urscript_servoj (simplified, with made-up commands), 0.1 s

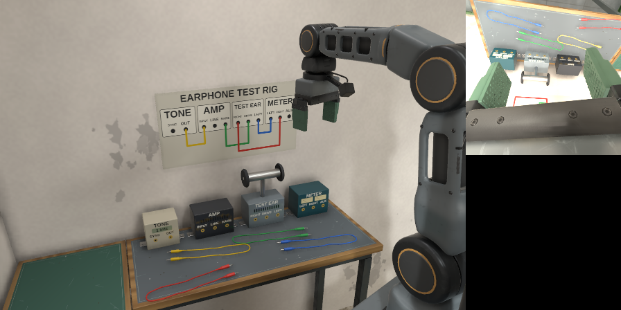R joints 12 0 91 0 89 -12, 424 -68 1262, 0 0 -100, 0 100 0, 94. Torso joints 541. Base. Camera -151 586 1526, 76 -53 -38, -59 -81 -3
servoj([0.2118, -0.0016, 1.5891, 0.0052, 1.5546, -0.2118])
rq_move(0)
set_torso([0.541])
set_base([0.000, 0.000, 0.0000])

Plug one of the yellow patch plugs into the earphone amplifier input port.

servoj([0.2109, -0.0006, 1.5887, 0.0049, 1.5541, -0.2108])
set_base([0.021, 0.001, 0.1126])
